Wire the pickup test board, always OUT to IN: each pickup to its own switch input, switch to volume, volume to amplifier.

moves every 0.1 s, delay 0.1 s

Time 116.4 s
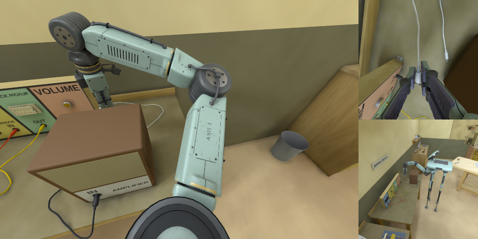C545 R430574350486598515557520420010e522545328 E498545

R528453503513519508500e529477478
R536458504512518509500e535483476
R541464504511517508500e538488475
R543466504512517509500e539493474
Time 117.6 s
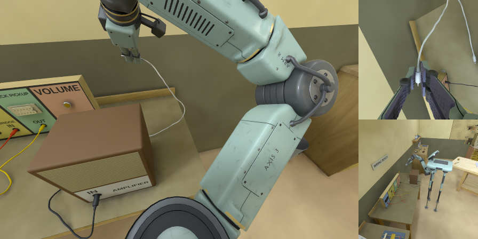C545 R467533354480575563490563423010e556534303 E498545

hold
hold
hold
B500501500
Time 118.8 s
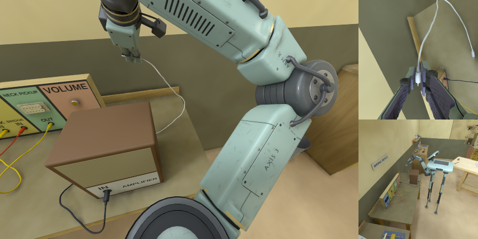C545 R467534354480575563491563423010e554534303 E498545

B490526501
B490528500
B489531500
B488532500
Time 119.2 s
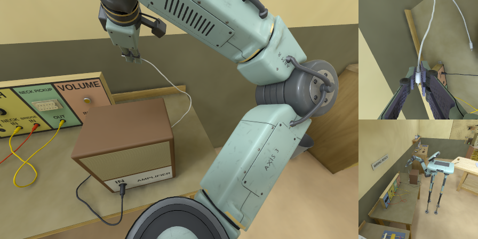C545 R467534354480575563491563423010e555534303 E498545

B487534501
B486537500
B486538500
B485540500
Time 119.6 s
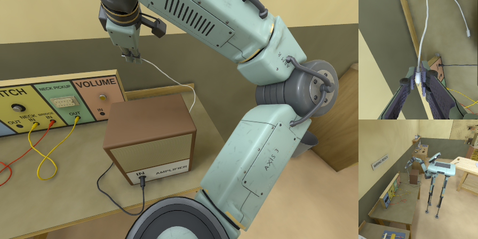C545 R467534354480575563491563423010e556534303 E498545

B484542501
B484542501
B483544501
B483544500
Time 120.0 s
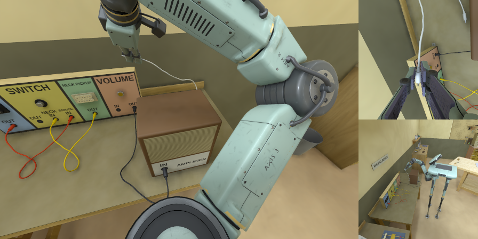C545 R467534354480575563491563423010e555534303 E498545

B483544500
B483545501
B483546501
B483546500
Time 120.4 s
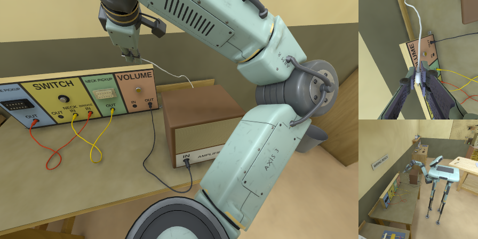C545 R467534354480575563491563423010e555534303 E498545

B482546500
B482546501
B482547501
B483546500
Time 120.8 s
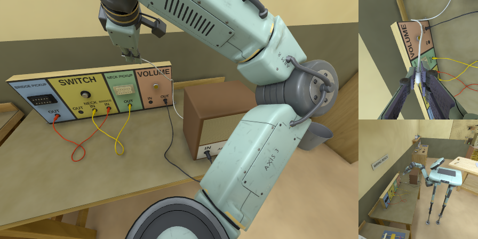C545 R467534354480575563491563423010e555534303 E498545

B484545500
B484543501
B484542501
B484540500
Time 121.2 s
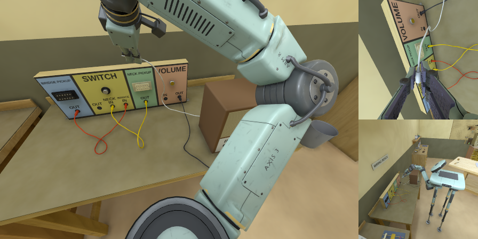C545 R467534354480575563491563423010e555534303 E498545

B485539500
B486538501
B486537501
B487535500
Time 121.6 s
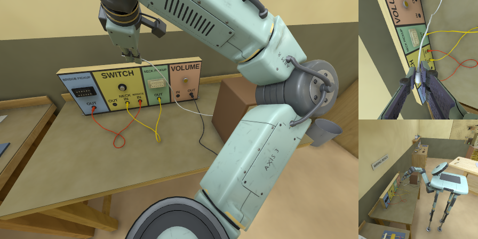C545 R467534354480575563491563423010e554534302 E498545

B488533500
B489530500
B489528500
B490525500
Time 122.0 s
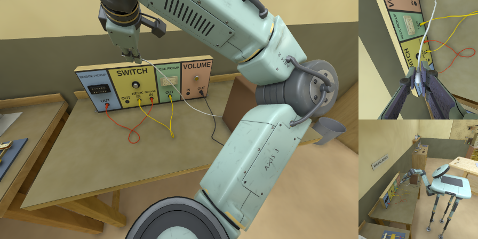C545 R467534354480575563491563423010e556534303 E498545

B491523501
B492520501
B493518500
B495515500
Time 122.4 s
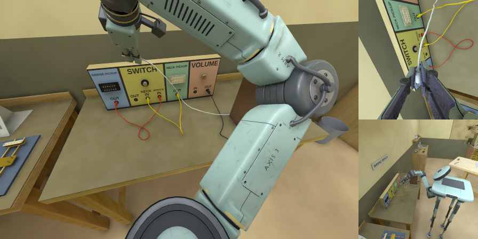C545 R467534354480575563491563423010e556534303 E498545

B496513500
B497509500
B497506500
B498503500
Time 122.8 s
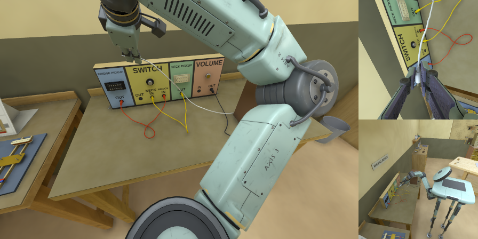C545 R467534354481575563491563423010e556534303 E498545

hold
hold
hold
hold
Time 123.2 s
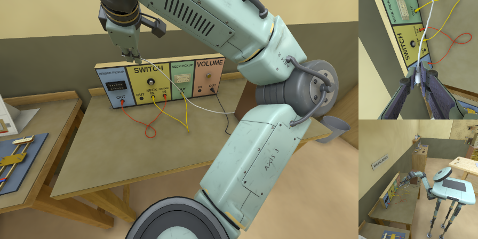C545 R467534354480575563491563423010e556534303 E498545

hold
R499500500
R494500499499500501500
R487500499499501503500
R475500498498502506500
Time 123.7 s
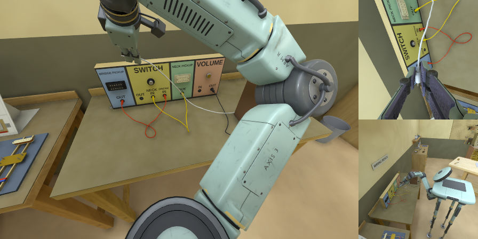C545 R465534353480575563490562422010e554533304 E498545

R466499497497502508500e479500518
R460499495497502510500e473504524
R457500495496502511500
R456499496496502510500e471501519
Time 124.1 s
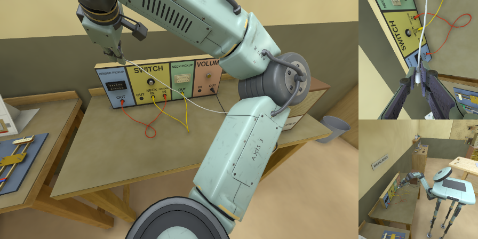C545 R450534352472575560480557420010e543533313 E498545

R457498496496502510500e467507523
R457499495496502510500
R461500496497501510500
R472499497498501507500
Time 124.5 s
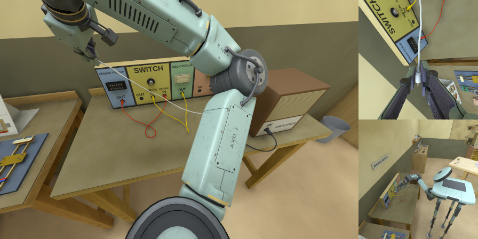C545 R432533350464574556470548417010e530535320 E498545

R482499498498501505500
R491500499
hold
hold
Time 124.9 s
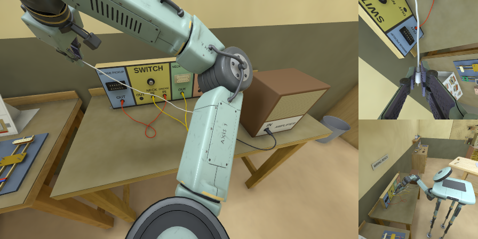C545 R425533349460573555466544417010e527535321 E498545

hold
hold
R502505503499501501500
R505511505497503501500
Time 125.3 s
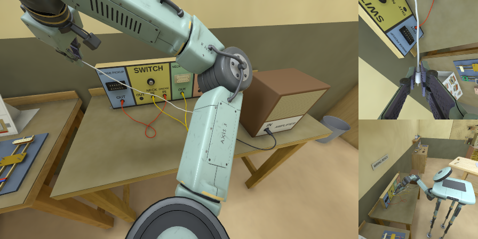C545 R425534350460573555466543417010e527535322 E498545

R509520510495507502500
R513529514493511502500
R517538518491513503500e514517503
R519542519490515503500e515517502
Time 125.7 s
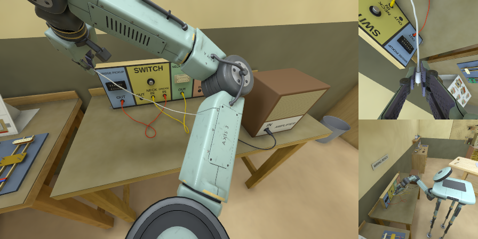C545 R429543354464576553455536418010e530539323 E498545

R520545521489517503500e514519503
R520546521489517503500e512520503
R520546521489517502500e510520503
R519544521489517501500e508519503
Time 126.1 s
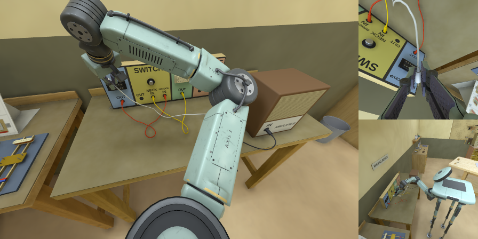C545 R438563363472583548435521427010e536547324 E498545

R519545520488518501500e504518504
R518545519487518500500e503517504
R518545520486518499500
R517544520485518498500
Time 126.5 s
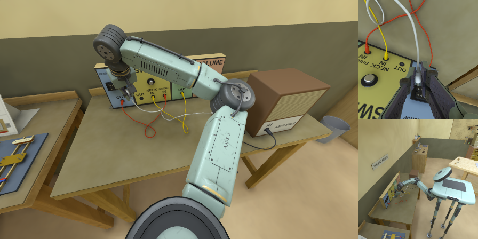C545 R446582372483591538417508444010e538555326 E498545

R515541520486518498500
R512537520489517498500
R505527520492513499500e487508507
R500518520495510499500e486503506
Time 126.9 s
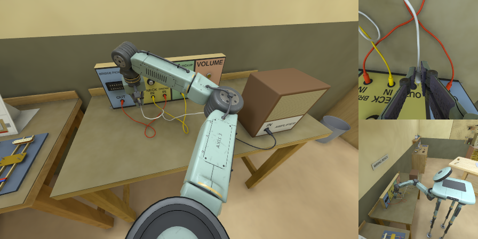C545 R452600382494598521405501468010e533564330 E498545

R498511516497507500500
R498508512498504500500
R498503506499502500500
hold
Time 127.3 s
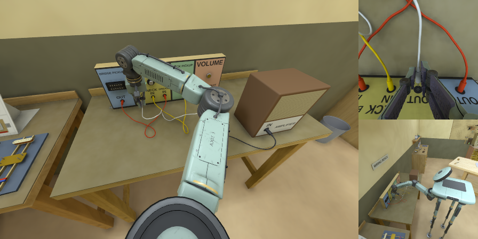C545 R451604387496598517403500475010e529565331 E498545

hold
hold
R499500504
R498500507
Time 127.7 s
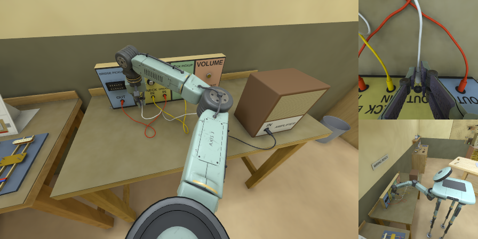C545 R451604387496598517403500475010e529565332 E498545

R498501508
R498501507
R499500504
hold
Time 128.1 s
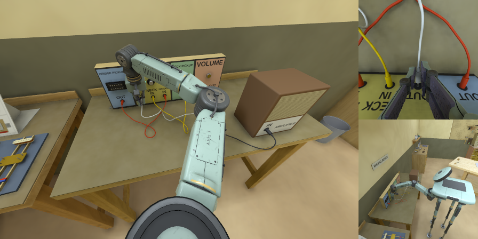C545 R450604390496598517403500476010e526565332 E498545

hold
R500498502502500501500
R499497504504500501500
R499497507504500501500
R499499509504500501500
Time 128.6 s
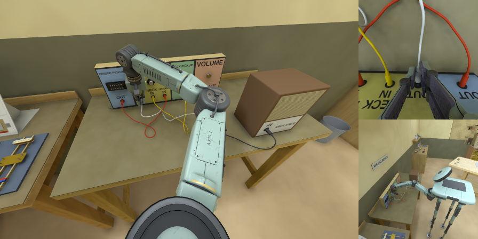C545 R450604391495598519403500475010e527565332 E498545

R498500510
R498500510503501501500
hold
R499500507503500501500
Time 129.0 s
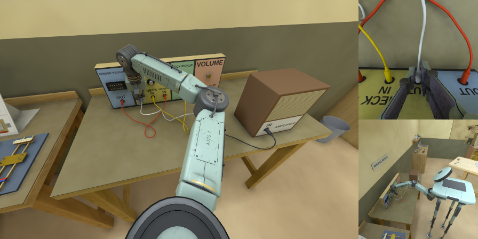C545 R449604393495598521403500475010e526565333 E498545

hold
hold
R500500505
R500500503
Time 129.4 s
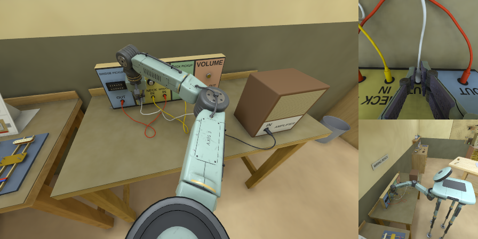C545 R449604393495597522403500475010e526566333 E498545

R500500501
R500500500
hold
hold
